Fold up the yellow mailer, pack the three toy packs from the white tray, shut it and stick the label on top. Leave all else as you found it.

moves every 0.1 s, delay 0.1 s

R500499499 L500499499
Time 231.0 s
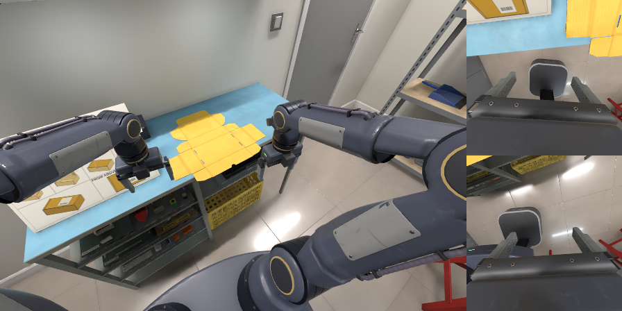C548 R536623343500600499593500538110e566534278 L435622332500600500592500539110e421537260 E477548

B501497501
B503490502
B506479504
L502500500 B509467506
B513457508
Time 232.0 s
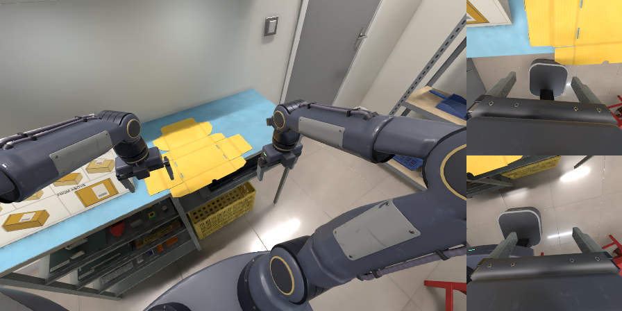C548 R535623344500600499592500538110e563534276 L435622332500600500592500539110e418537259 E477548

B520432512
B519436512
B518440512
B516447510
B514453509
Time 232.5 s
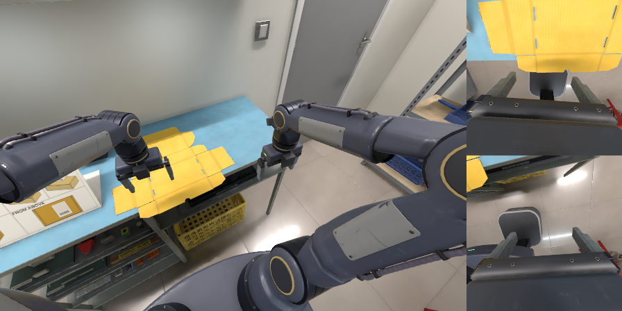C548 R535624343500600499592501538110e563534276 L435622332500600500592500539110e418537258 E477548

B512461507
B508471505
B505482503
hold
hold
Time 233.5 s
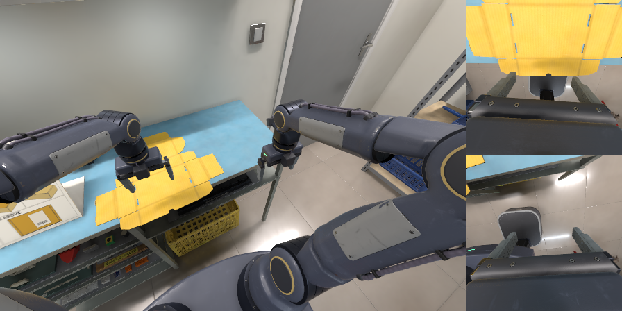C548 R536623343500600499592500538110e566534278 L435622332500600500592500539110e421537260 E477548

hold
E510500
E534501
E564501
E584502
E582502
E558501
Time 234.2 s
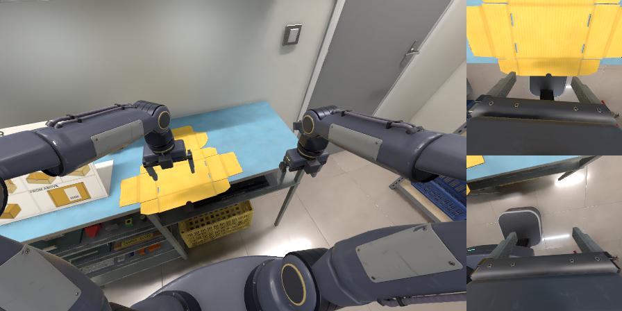C548 R557623334500600499598500519110e573534264 L456622343500600500598500520110e428537275 E488548

hold
hold
hold
hold
hold
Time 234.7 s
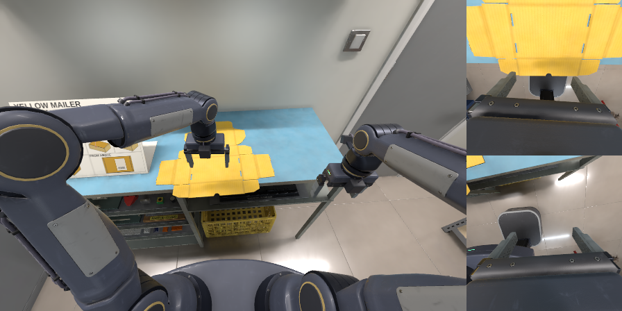C548 R576623321500600499600500499110e578534249 L479622349500600500600500500110e438537289 E500549

hold
R493498510501500500460 L488498508502499500460
R485497522503499500460 L475497518504499500460
R477496534504499500460 L463496528506498500460
R474495539504499500500 L458495531507498500500
R472495543505498500460 L454495533508498500500
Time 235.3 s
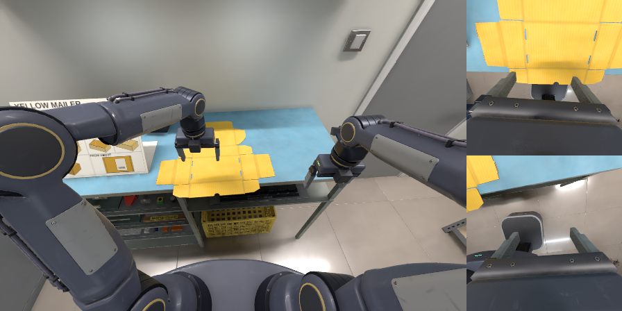C548 R568622333500600504600500500086e578534259 L466621359500600507600500502095e434537289 E500549

R472495544505498500460 L454497534508498501460
R472496543505498500460 L455499534508498501460
R472497544505498501460 L456501534507497501460
R472497543506498501460 L457502532507497500460
R473498543506499500471 L458503531507498500463
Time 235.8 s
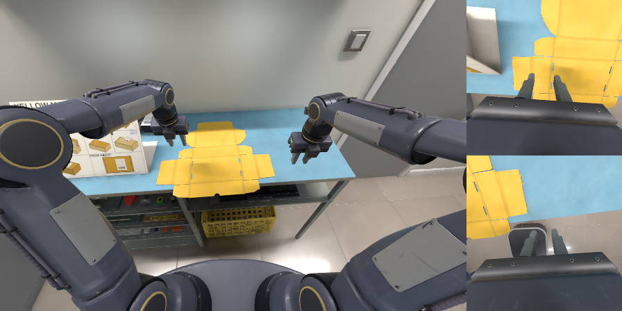C548 R555621354499599511600501503021e576536275 L446621376499598518600500506030e430540291 E500549

R473499543505499500500 L466502524506499500500
R472501544505498500500 L476501518505499501500
R472501543506498500500 L489500509
R473502542506499500500
R474502542505499501500 L500499499
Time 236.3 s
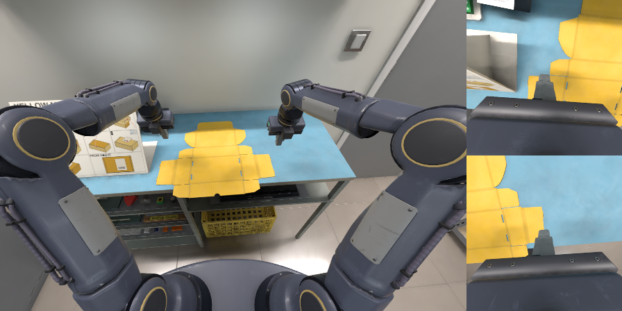C548 R541621377499598520600500506000e570541293 L433622385498597525600500508000e427543295 E500549

R475502540505498501500
R481501530
R488500519503499500500
R494500509
hold
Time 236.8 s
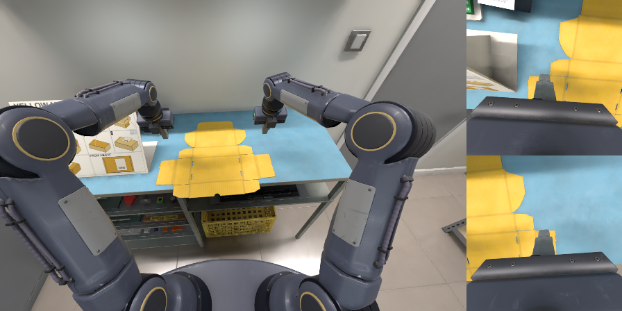C548 R531622393498597525600500508000e562548306 L433622385498597526600500508000e427543295 E500549

hold
hold
R501499499
hold
R501498498 L500499498
R501498498 L501498498
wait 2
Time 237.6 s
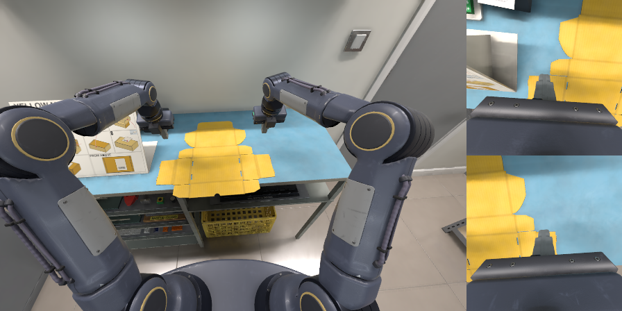C548 R531622393498597526600500508000e561548307 L433622385498597526600500508000e427543295 E500549

hold
R501501499 L500502499
R501507499e500509501 L500508499e499509501
R500516499e500518501 L500516499e499518501
R500524499e500524502 L500523499e500523501
R500526499e500524502 L500526499e500524502
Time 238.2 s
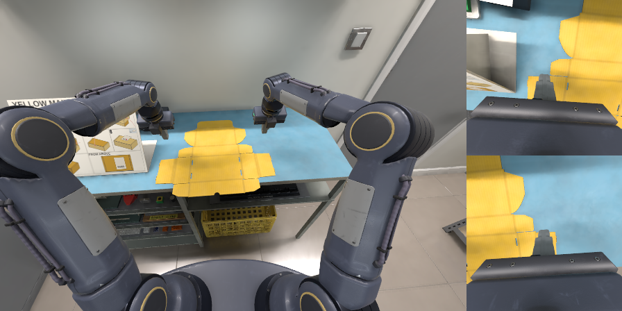C548 R531622393498597526600500508000e561548307 L433622385498597526600500508000e427543295 E500549

R501525499e500524502 L500525499e500523502
R500522499e500523501 L500522499e500523501
R500520499e499522501 L500520499e500522501
R500520499e499523501 L501520498e500522501
R500515499e500521500 L500515499e500521500
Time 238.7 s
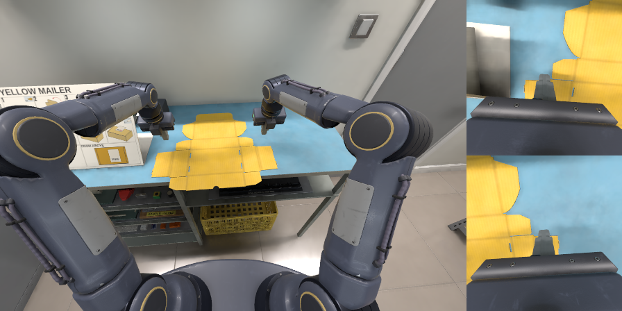C548 R531624393498597526600500508000e562548307 L433624385498597526600500508000e427543296 E500549

Re500515500 L500507499e501515499
hold
R500499499
L501500499
R501501499
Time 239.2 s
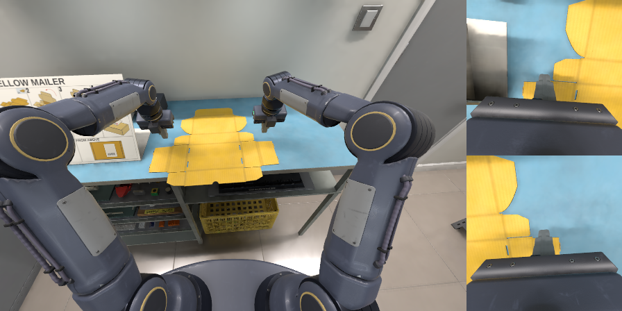C548 R531621393498597526600500508000e562548307 L433621385498597526600500508000e427542295 E500549

R501501499 L501501499
R501508499 L501508500
R501516499 L502516500
R501520499 L502519500
R500517499 L501517499
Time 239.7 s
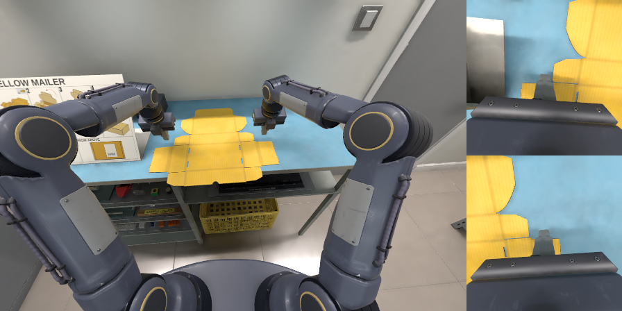C548 R532625393498597526600500508000e562548307 L433625385498597526600500508000e427543296 E500549

R500514498 L500514499
R501512497 L501513498
R506507491500501500500 L509507495
R513503483500502500500 L518503490500501499500
R523503476499502500500 L529504484499502499500
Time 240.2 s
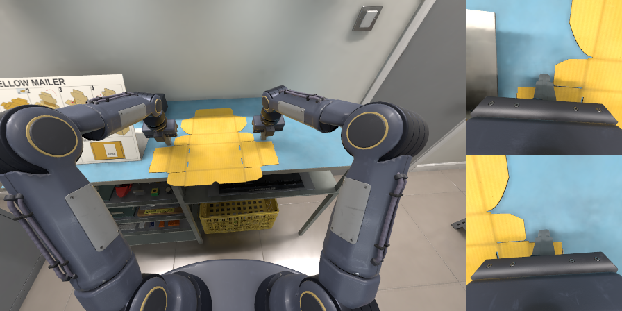C548 R533632391498596527600500507000e563548306 L435631385497596527600501508000e428544297 E500549

R530503472499503500500 L536504480499503499500
R534503471499503500500 L540504479499504499500
R534503471499503499500 L541504479499504499500
R531503475498503499500 L536504482499503499500
R527503478498503499500 L532504484498503498500
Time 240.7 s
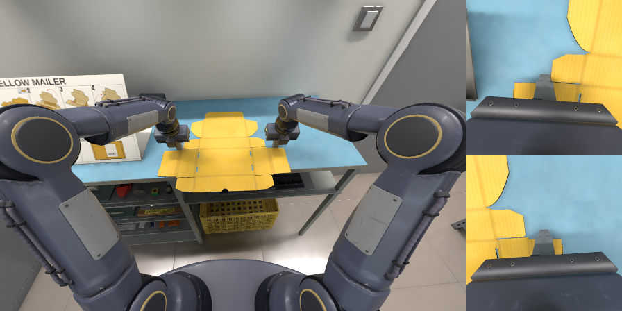C548 R544631380498596527600501504000e570543297 L448631378498596527600501504000e431540294 E500549

R518503486 L521504489
R509503492
L507503496499501499500
hold
hold
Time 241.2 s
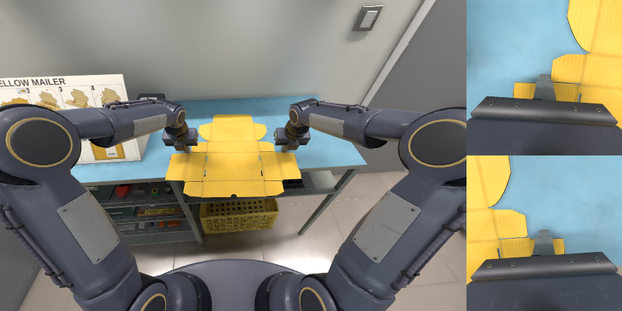C548 R550631375499596527600501501000e573541292 L455631374499596527600501502000e433539292 E500549

R504488503 L498489499
R505473508500500499500 L494476497
R503468518503494501500 L501473482504500499500
R502475524505487503500 L515481463507500500500
R503484528506483503500 L524489453508500500500
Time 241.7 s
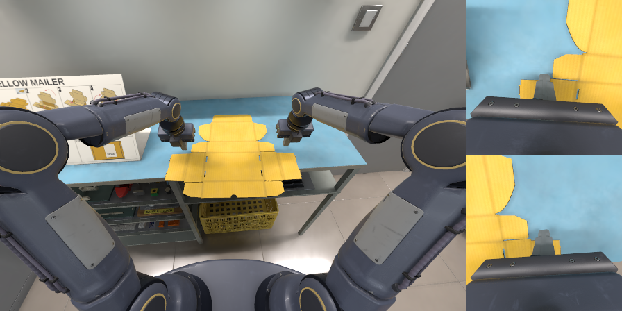C548 R551623379498596527600501504000e573541291 L454624371500596528600500501000e431537287 E500549

R503487531506482503500 L526492452508500500500
R501490531506482504500 L528494453508500500500
R499492531507482504500 L531496455508500500500
R496495530507482504500 L536501461508500500500
R492498530507481504500 L542506466508500500500
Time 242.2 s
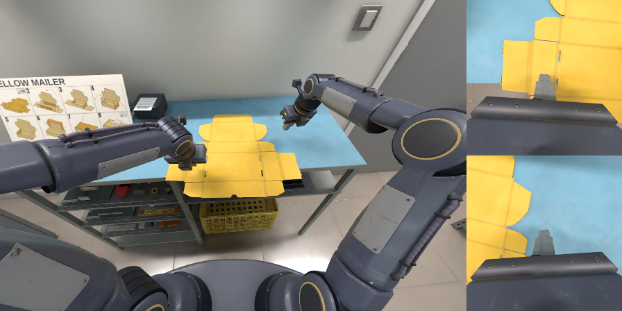C548 R552617395482592534593505535000e577547299 L467621348500591542600500501000e426533266 E500549

R488502529507481504500 L544510470507500500500
R484504528507482504500 L541512474506500500500
R482506526507482504500 L526517483504500499500
R480508526507482504500 L513520491
R480509526507482503500 L503514497
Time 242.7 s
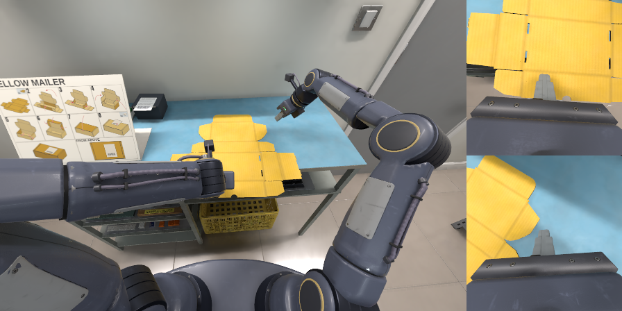C548 R546618410464586535576506565000e580559312 L487626334499585553600500501000e433532268 E500549

R479509526507482503500 L500506499500500500500
R479510524507483504500 L499505500
R478513522506484504500 L499508499
R479518514504490502500 L500511499
R480519506 L499510499
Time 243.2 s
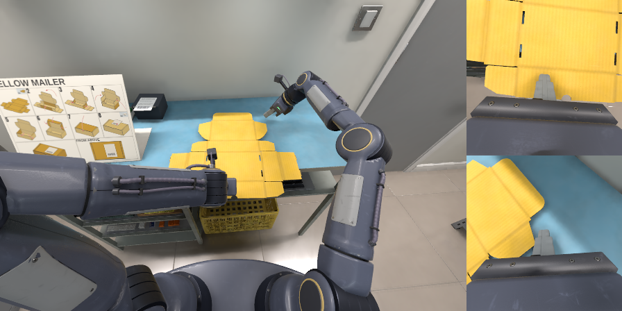C548 R534625424447579530550501587000e573580328 L488632334500585553600500501000e437531272 E500549

R479512501501500500500 L499507498
R477505499
R477500498 L500500499
R480499499
R488499499 L500496500
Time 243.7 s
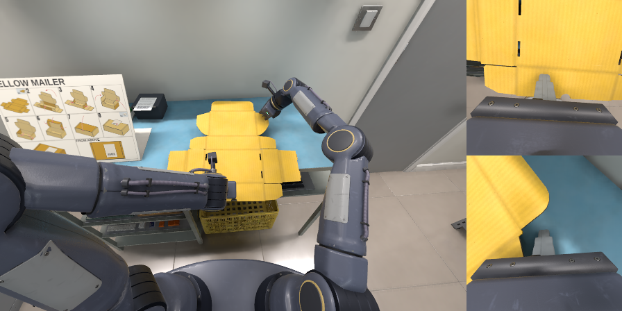C548 R524630425446579530549500587000e570580330 L488634333500585553600500501000e438532273 E500549

L500492500
L500490500
L500489500501500500540
L502485503505500500540
L504481510510500500540
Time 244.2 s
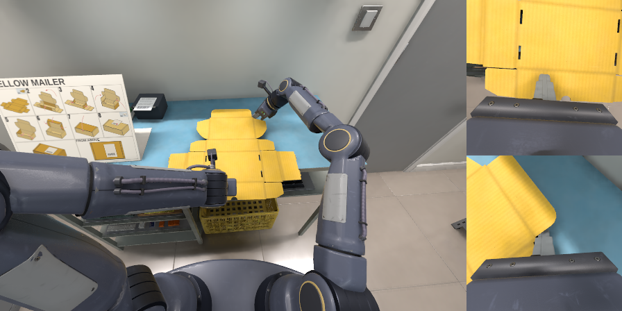C548 R521630425447579531549500587000e568580330 L488631334500585553600500501000e436531271 E500549

L508483524513500500540
L510489538515500500540
L512495547515500500540
L511498548515500500540
L509503539512500500540
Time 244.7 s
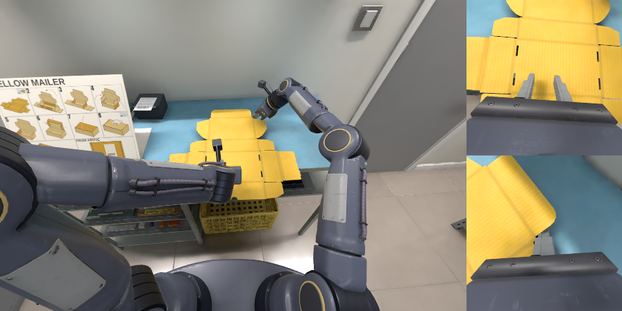C548 R521630425447579531550500587000e568580330 L492624348500571570600500501045e442532275 E500549

L507508528509500500540
L503514514505500500526
L501516505
L500511499
hold
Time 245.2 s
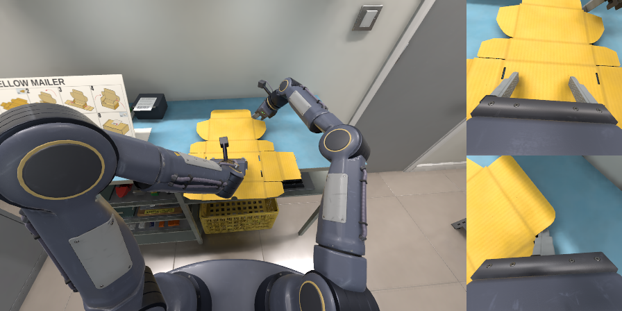C548 R521630425447579531550500587000e568580330 L495629361499561579600500501099e453534285 E500549

R499499499 L499505498
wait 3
R498499499
hold
hold
R495484497
R492468493500499500500
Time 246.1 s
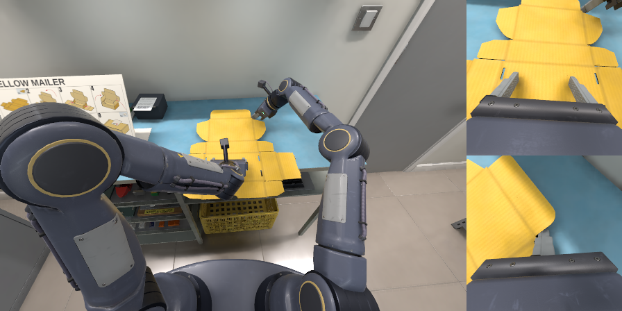C548 R521630425447579531550500587000e568580330 L495629361500560580600500501099e454535285 E500549

R492454486500496500500
R495450481500493500500
R497447475500490500500
R498450471500489500500
R499453466500488500500
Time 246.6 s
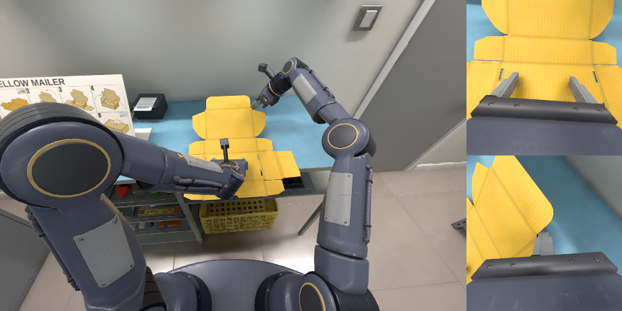C548 R519609418444579526542500591000e566572326 L495629361500560580600500501099e454535285 E500549

R500457463500488501500
R500462459498491501500
R500466454497493501500
R500472451496495501500
R500477448495497501500e522476467
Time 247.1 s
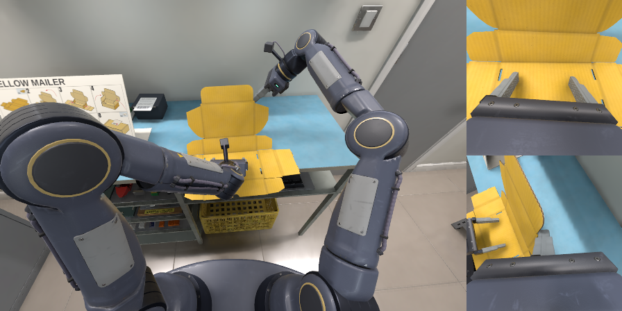C548 R519587396440579514525502597000e574556312 L495629361500560580600500501099e454535285 E500549

R499483446494498501500
R499490445494498501500
R499496443494498501500
R500501445495498500500
R499507444494497500500
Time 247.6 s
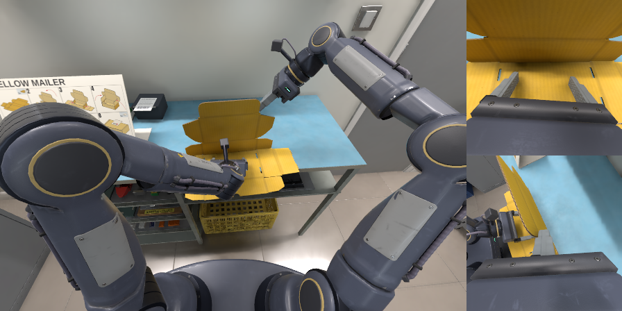C548 R519582372439579505522511597000e582547296 L495629361500560580600500501099e454535285 E500549

R500513445494497500500
R500519447
R500523451498499500500
R500523459
R502519468498501499500
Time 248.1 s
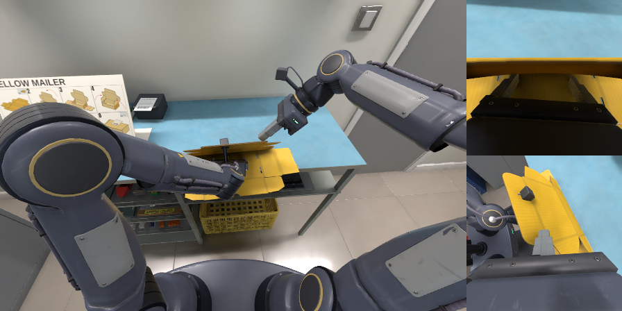C548 R519589345438579498519517597000e584539273 L495629362500560580600500501099e454535286 E500549

R512509483497505497500
R524500497496509495500
R533497505495512493500
R535497508495514492500
R533500508495515492500
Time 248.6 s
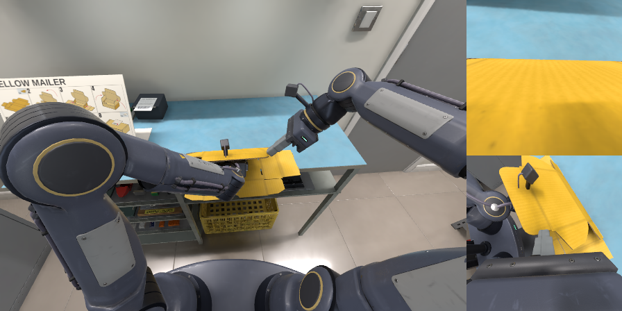C548 R527593338442581502531520593000e582536262 L495629362499559581600500501099e454535286 E500549

R532503507496514492500 L498504498
R533507506496515492500 L498499498
R532508505496514493500 L498491499
R529508505496513494500 L499483499
R524506504497511494500 L500480498
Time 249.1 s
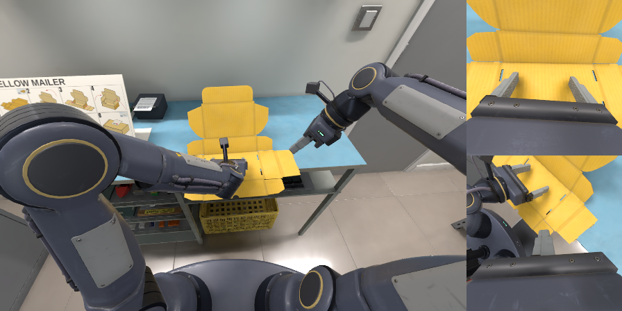C548 R544595342455589509557521580000e581535259 L495628361499561579600500501099e452534284 E500549

R514504501498507496500 L500487498
R505501500
hold
hold
hold
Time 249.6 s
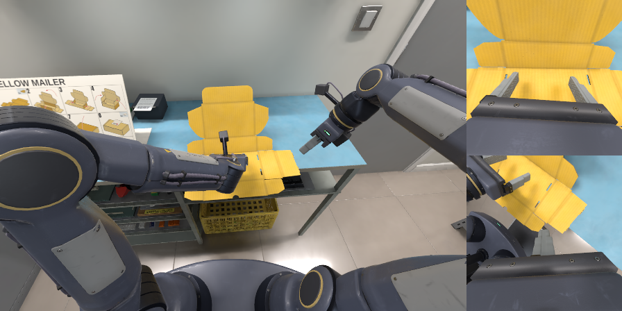C548 R551597343461591510566521572000e581535260 L495623361499561579600500501099e449533281 E500549

hold
hold
L498499500
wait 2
R500500499 L500500499
hold
B496498502
B485493508
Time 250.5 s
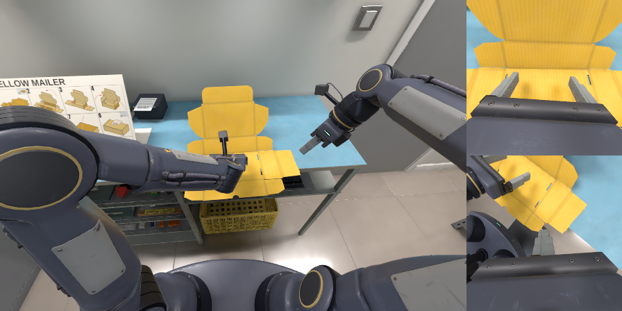C548 R551597343461591510566521572000e581535260 L495623361499561579600500501099e449533281 E500549

B470486516
B459481522
B454479524
B457480523
B469485517
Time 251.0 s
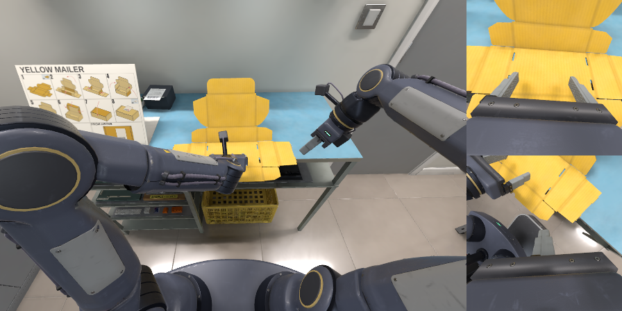C548 R551597343461591510566520572000e580535260 L495623361500561579600500501099e449533282 E500549

B484492509
hold
hold
hold
hold
